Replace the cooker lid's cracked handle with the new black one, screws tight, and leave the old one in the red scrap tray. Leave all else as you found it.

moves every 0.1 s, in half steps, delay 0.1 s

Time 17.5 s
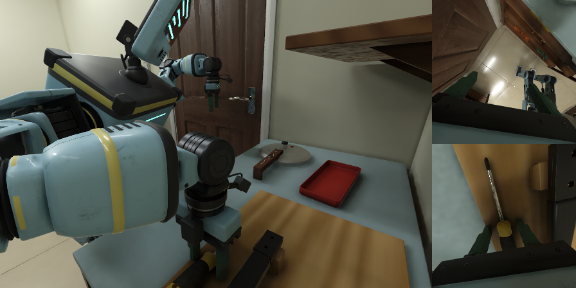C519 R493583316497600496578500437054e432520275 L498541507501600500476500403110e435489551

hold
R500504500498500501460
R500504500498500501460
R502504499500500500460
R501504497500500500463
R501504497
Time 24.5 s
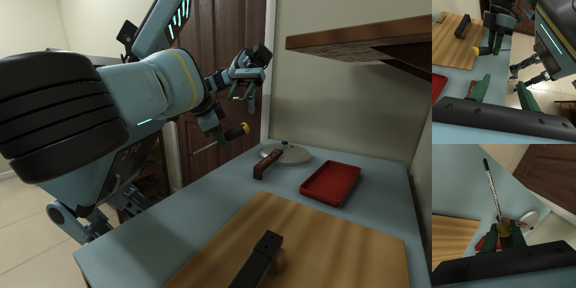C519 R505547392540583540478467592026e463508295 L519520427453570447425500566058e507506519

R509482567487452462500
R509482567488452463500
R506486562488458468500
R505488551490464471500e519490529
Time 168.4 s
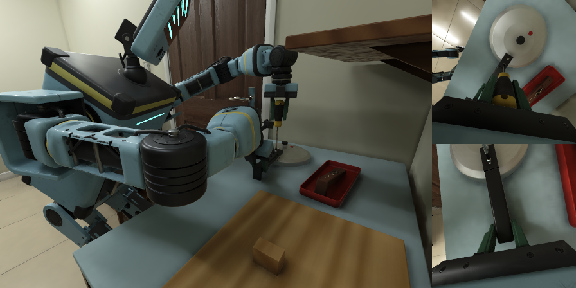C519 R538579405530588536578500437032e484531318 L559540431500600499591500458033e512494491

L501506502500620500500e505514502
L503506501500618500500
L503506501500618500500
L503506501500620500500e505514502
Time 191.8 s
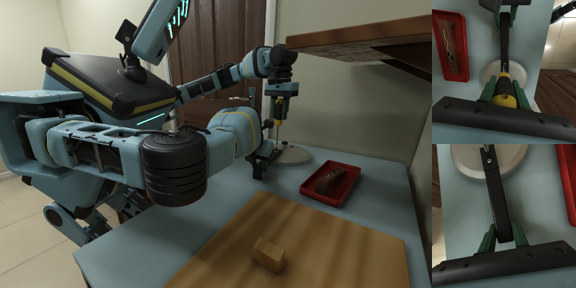C519 R538579405530588536578500437032e484531318 L559539431501600501430500571033e514501491

L500500500500382500500
L500500500502382499500e497488495
L498500501500384500500
L498498501500384500500e494486501
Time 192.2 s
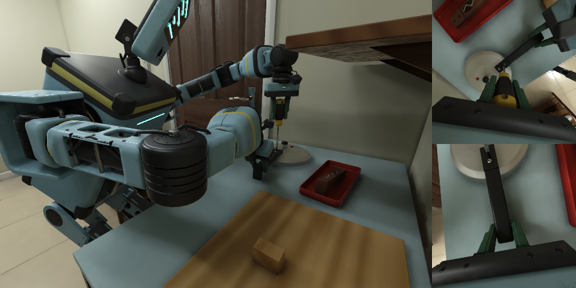C519 R538579405530588536578500437032e484531318 L560539431500600501401501490033e514499491

L500500500500382500500
L499498498499382498500e496486497
L500500500501384497500
L500498500500384500500e493484499
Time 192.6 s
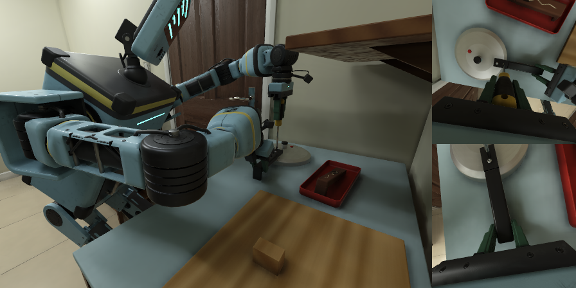C519 R538579405530588537578500437032e484531318 L559539431500600501445501417033e513496491

L500500500500382500500
L500500500499382498500
L500500500499382498500e493482499
L500500500500382500500
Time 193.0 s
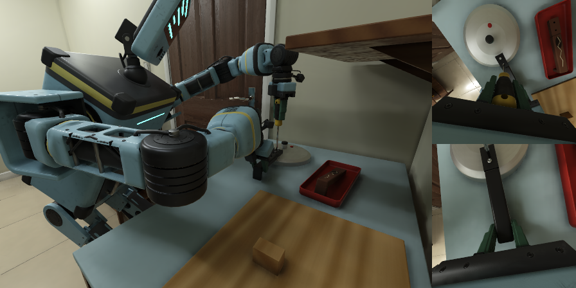C519 R538579405530588537578500437032e484531318 L559539431500600500518500402033e512494490

L500498500500384500500
L500500500499384498500e493484499
L501500502501382497500
L500500500502390499500
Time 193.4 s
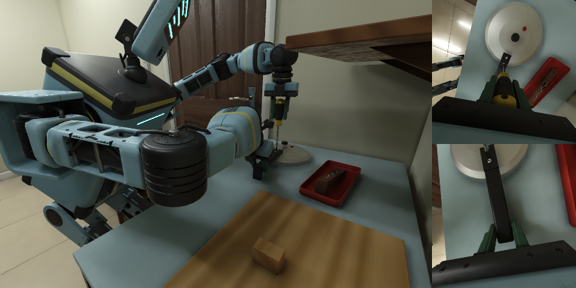C519 R538579405530588537578500437032e484531318 L559539431500600500588500452033e510490490

L500508500500432500500e496490497
L500516500500476500500
hold
hold
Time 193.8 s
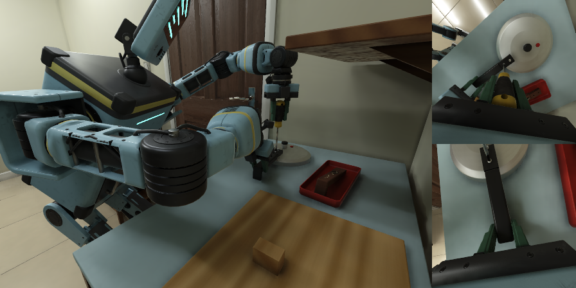C519 R538579405530588536578500437032e484531318 L559541431500600500600500503033e509488489

hold
L500508500500550500500
L500510500500598500500
L501510502500616500500e508520507
L503510501499618503500e505514502
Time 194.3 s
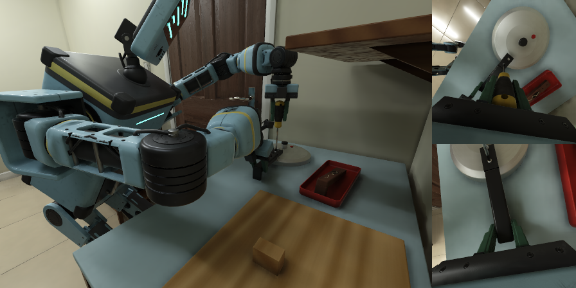C519 R538579405530588536578500437032e484531318 L559541431500600500595500468033e510490490

L503510501500620500500
L503510501500620500500
L503510501498620501500e507518505
L503510501498620501500e506514504
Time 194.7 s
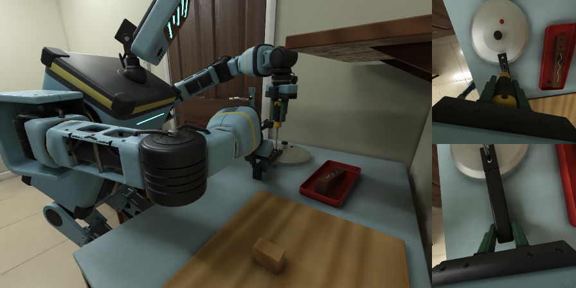C519 R538579405530588536578500437032e484531318 L559541431499600501536501407033e512494490

L502510499500620500500e506518504
L504510498498620501500e506518504
L504510498498618501500e505518506
L504510498498618501500e505518506
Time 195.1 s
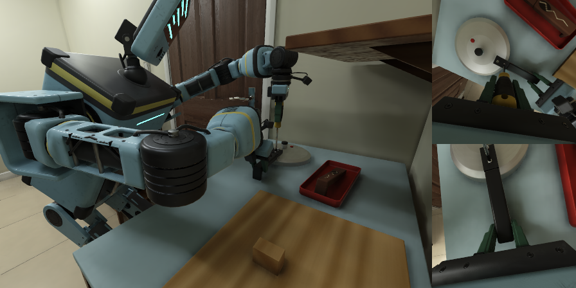C519 R538579405530588536578500437032e484531318 L559541431499600502460501408033e513496490

L502508499498620501500e505518506
L504510498498620501500e504516507
L502508499496620502500e503516510
L501508497496620502500e504514507
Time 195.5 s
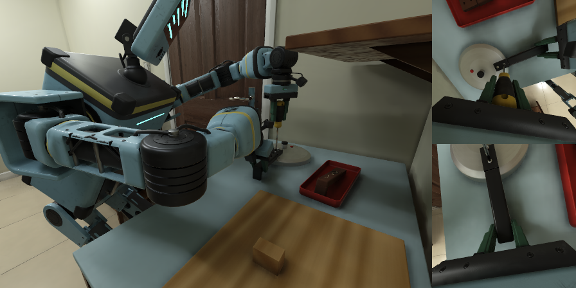C519 R538579405529588536578500437032e484531318 L559541432500600502401501483033e513499491

L501508497498620501500e504514504
L501508497498620501500e506518504
L501508497496620502500e506516504
L501508497497622504500e503514505
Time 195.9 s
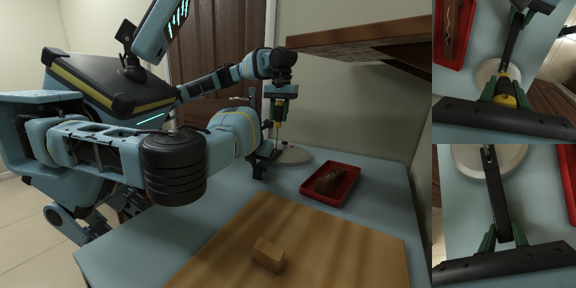C519 R538579405530588537578500437032e484531318 L559541432501600502424500566033e514501491

L501508497499622503500e504514503
L501508497499612503500e504516503
L499510498498566501500e503512505
L500510500498518501500
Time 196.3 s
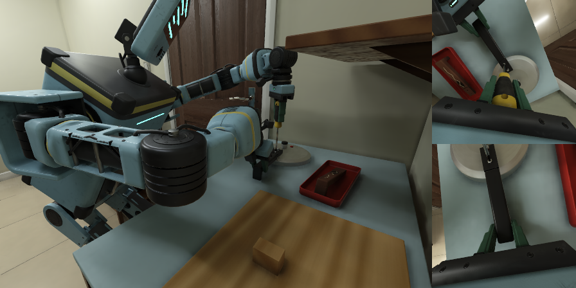C519 R538579405530588537578500437032e484531318 L559541431501600501500499600033e515503491

L500510500498496501500
L502510499498492501500
L501510497498488501500
L501508497498488501500
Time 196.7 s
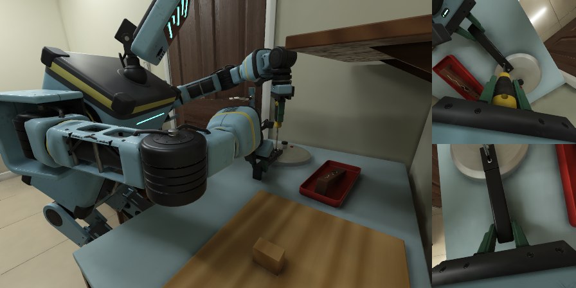C519 R538579405530588537578500437032e484531318 L559541431502600501504499600033e515503492

L499498498498494501500
L500488500498490501500
L500486500498452501500
L500494500497410499500e497488499
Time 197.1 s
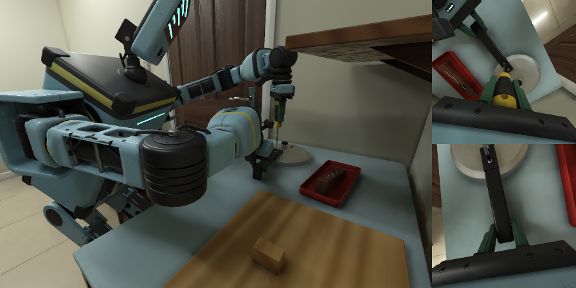C519 R538579405529588537578500437032e484531318 L559540431501600501496499600033e515503491

L500500500499390498500
L501498502500386500500e496486497
L500498500500386500500
L500498500502388499500
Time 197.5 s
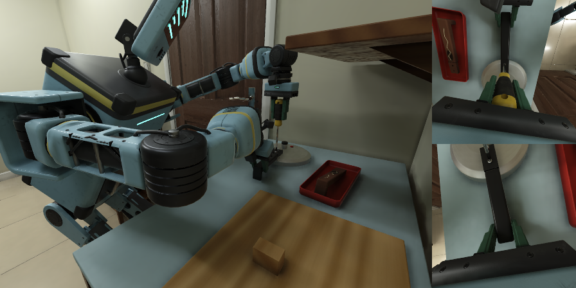C519 R538579405529588537578500437032e484531318 L559539431501600501428500570033e514501491

L500500500502388499500e495488498
L500500500500386500500
L498500501499386498500e496486500
L500500500499386498500
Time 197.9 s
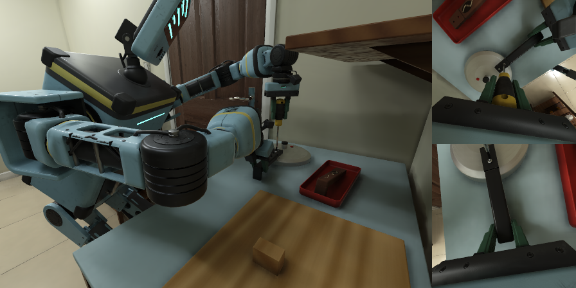C519 R538579405529588537578500437032e484531318 L559539431500600501400500492033e513498491

L500498500500386500500
L500500500500386500500e495486498
L500500500500386500500
L497498499499386498500
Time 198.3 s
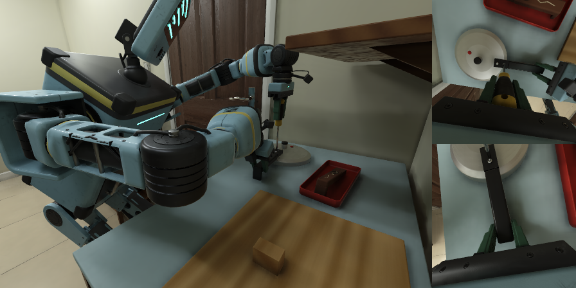C519 R538579405529588537578500437032e484531318 L560539431500600501441501419033e513496490

L500500500500386500500e493486499
L500500500500388500500
L500500500501388497500
L500500500501386497500e493482499
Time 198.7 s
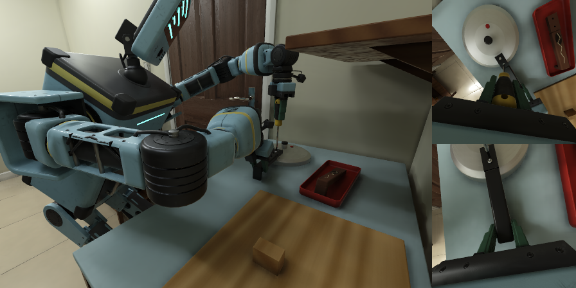C519 R538579405529588537578500437032e484531318 L559539431499600500523500403033e511493490

L500498500499386498500
L500498500500386500500e492484497
L501500502500386500500
L500502500499394498500e491480496
